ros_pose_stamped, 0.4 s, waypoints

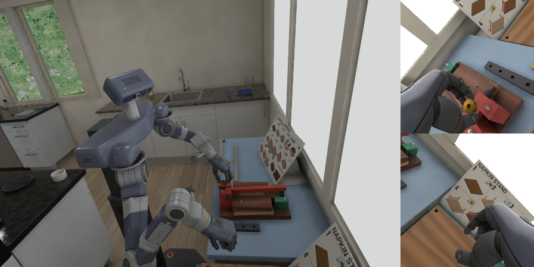R 414 -359 242, 0 0 -100, 99 17 0, 18, tips 15 24 125, 16 69 125, 7 44 74, -10 40 66, -22 39 59. L 385 48 176, 1 0 -100, -93 37 -1, 18, tips 15 -31 124, 24 -65 125, 6 -63 125, -10 -43 56, -22 -42 51. Base. Camera 487 -846 887, -18 88 -43, 98 13 -13
right_pose: {position: {x: 0.4143, y: -0.3589, z: 0.2421}, orientation: {x: 0.643, y: 0.766, z: -0.002, w: 0.001}}
right_gripper: {position: 0.0178}
right_thumb: {thumb_x: 0.0150, thumb_y: 0.0236, thumb_z: 0.1248}
right_index: {index_x: 0.0156, index_y: 0.0691, index_z: 0.1254}
right_middle: {middle_x: 0.0066, middle_y: 0.0437, middle_z: 0.0738}
right_ring: {ring_x: -0.0099, ring_y: 0.0400, ring_z: 0.0657}
right_little: {little_x: -0.0216, little_y: 0.0391, little_z: 0.0590}
left_pose: {position: {x: 0.3853, y: 0.0476, z: 0.1761}, orientation: {x: -0.559, y: 0.829, z: -0.002, w: 0.002}}
left_gripper: {position: 0.0180}
left_thumb: {thumb_x: 0.0152, thumb_y: -0.0309, thumb_z: 0.1242}
left_index: {index_x: 0.0238, index_y: -0.0645, index_z: 0.1249}
left_middle: {middle_x: 0.0057, middle_y: -0.0631, middle_z: 0.1249}
left_ring: {ring_x: -0.0100, ring_y: -0.0429, ring_z: 0.0558}
left_little: {little_x: -0.0219, little_y: -0.0419, little_z: 0.0508}
base: {forward: 0.0000, left: 0.0000, turn_left: 0.000}

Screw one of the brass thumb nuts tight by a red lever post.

right_pose: {position: {x: 0.4140, y: -0.3588, z: 0.2421}, orientation: {x: 0.643, y: 0.766, z: -0.001, w: 0.001}}
right_gripper: {position: 0.0177}
right_thumb: {thumb_x: 0.0152, thumb_y: 0.0228, thumb_z: 0.1248}
right_index: {index_x: 0.0155, index_y: 0.0690, index_z: 0.1254}
right_middle: {middle_x: 0.0065, middle_y: 0.0439, middle_z: 0.0739}
right_ring: {ring_x: -0.0099, ring_y: 0.0399, ring_z: 0.0657}
right_little: {little_x: -0.0214, little_y: 0.0391, little_z: 0.0590}
left_pose: {position: {x: 0.3771, y: 0.0328, z: 0.1602}, orientation: {x: -0.558, y: 0.830, z: -0.002, w: -0.002}}
left_gripper: {position: 0.0035}
left_thumb: {thumb_x: 0.0161, thumb_y: -0.0407, thumb_z: 0.1214}
left_index: {index_x: 0.0231, index_y: -0.0596, index_z: 0.1235}
left_middle: {middle_x: 0.0056, middle_y: -0.0587, middle_z: 0.1233}
left_ring: {ring_x: -0.0099, ring_y: -0.0425, ring_z: 0.0558}
left_little: {little_x: -0.0214, little_y: -0.0416, little_z: 0.0510}
